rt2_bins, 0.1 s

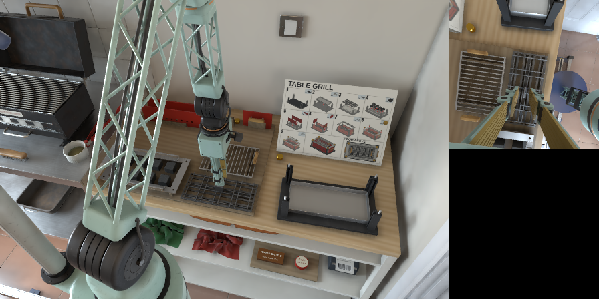R 503 -28 103, 0 -2 -100, -99 -17 0, 30. Base. Camera -176 -402 1054, 61 32 -72, 41 -91 -5

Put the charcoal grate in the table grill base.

0 127 129 122 128 128 128 211 128 128 128
